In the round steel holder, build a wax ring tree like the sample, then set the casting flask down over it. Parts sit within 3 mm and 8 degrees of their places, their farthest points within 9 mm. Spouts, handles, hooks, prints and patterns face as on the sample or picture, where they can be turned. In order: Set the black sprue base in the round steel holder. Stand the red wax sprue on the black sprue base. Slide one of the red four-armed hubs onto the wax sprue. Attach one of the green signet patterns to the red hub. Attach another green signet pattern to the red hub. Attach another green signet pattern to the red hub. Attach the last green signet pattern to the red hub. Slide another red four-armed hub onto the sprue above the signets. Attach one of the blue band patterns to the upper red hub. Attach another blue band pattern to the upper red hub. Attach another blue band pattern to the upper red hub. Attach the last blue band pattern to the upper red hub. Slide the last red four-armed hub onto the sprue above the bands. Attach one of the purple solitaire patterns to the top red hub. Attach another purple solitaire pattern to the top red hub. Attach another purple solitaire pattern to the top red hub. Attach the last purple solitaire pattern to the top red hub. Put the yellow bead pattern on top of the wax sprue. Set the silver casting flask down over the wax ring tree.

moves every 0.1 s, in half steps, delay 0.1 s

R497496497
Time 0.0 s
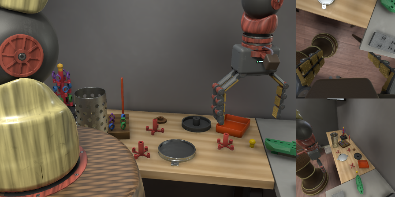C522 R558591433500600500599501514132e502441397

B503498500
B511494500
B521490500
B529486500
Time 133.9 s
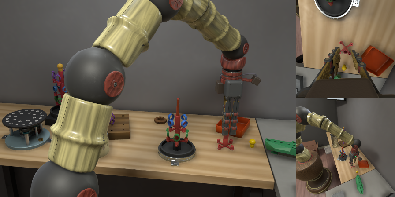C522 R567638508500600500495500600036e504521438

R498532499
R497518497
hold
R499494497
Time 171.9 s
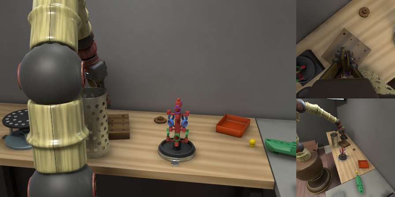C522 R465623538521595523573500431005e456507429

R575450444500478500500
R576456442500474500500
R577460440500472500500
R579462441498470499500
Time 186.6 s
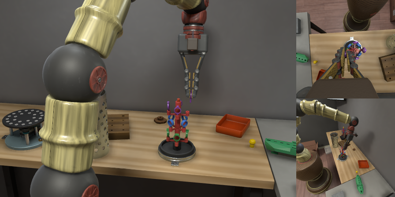C522 R534602499497595469401502517005e485510432

R489512495
hold
hold
hold
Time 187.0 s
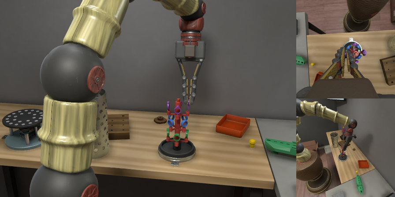C522 R532605498497595469401502517005e485510432

hold
hold
R495498498
R493498497
R495496496
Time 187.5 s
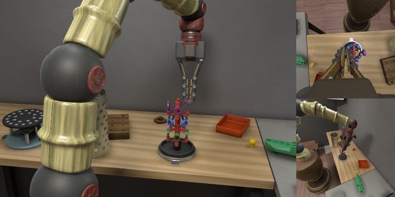C522 R532605498497595469401502517005e484510432

hold
hold
hold
R497500497501500498500
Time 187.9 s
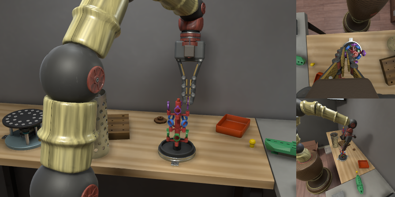C522 R532605498497595469401502517005e484510431

R497502497
R497504497
R499504497
R499506497
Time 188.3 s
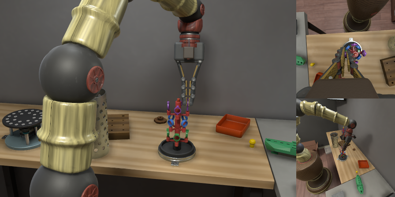C522 R532606498497595469401503517005e484510431

R499506497
R499510497
R499512497
R497514497
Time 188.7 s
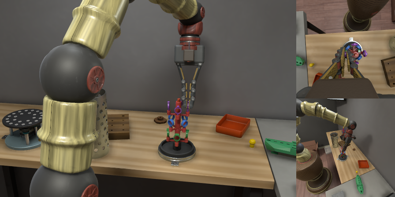C522 R532609498497595469402503517005e484510432

R497514497
hold
R496508498
hold
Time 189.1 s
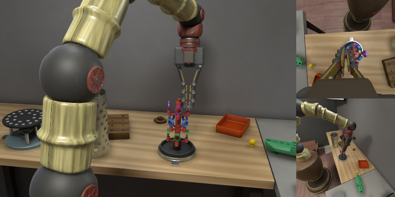C522 R532609498498595469402503517005e485510432

hold
R499502497500500500510
R499498497500500500507
hold
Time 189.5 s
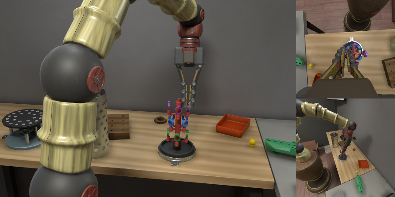C522 R532609498498595469401503517005e485511433

hold
hold
hold
hold
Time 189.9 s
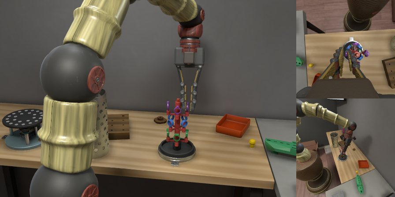C522 R532610498498595469401503517013e485510432

hold
R499480502
R502466505
R508460508
R515466507500496500500
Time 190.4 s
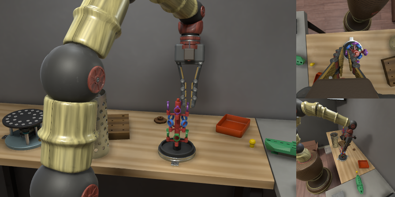C522 R532605499498595469401503517013e485510432

R534480508504486500500
R549496509507476499500
R558510508509468500500
R558520506509466500527
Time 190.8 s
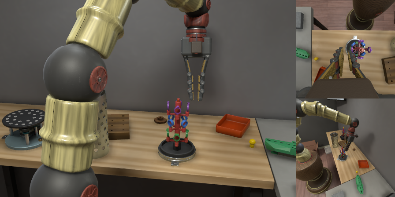C522 R541603502501596472400503504013e488511433

R557526506508466501500
R557526506510466502500
R557528506511466500500
R555528505511466500500
